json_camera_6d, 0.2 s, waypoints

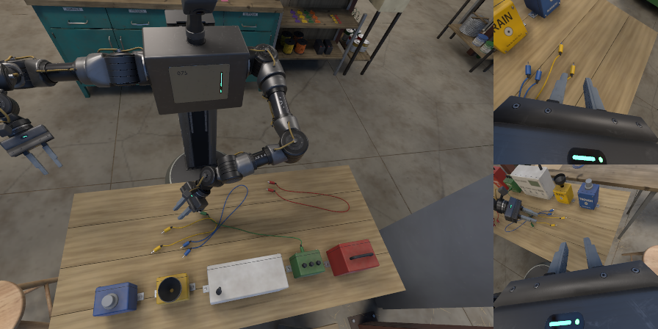R -604 9 751, 46 83 31, -71 55 -43, 30. L -261 184 934, -67 67 31, -55 -74 40, 31. Camera 1020, 12 -52 -85
{"right": {"position": [-0.604, 0.009, 0.751], "rotation": [0.533, 0.025, -0.846, -0.713, 0.551, -0.433], "gripper": 0.030}, "left": {"position": [-0.261, 0.184, 0.934], "rotation": [-0.494, -0.096, -0.864, -0.549, -0.736, 0.396], "gripper": 0.031}}

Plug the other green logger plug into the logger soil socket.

{"right": {"position": [-0.604, 0.008, 0.751], "rotation": [0.533, 0.024, -0.846, -0.713, 0.551, -0.434], "gripper": 0.030}, "left": {"position": [-0.277, 0.208, 0.952], "rotation": [-0.517, -0.052, -0.855, -0.553, -0.741, 0.380], "gripper": 0.031}}
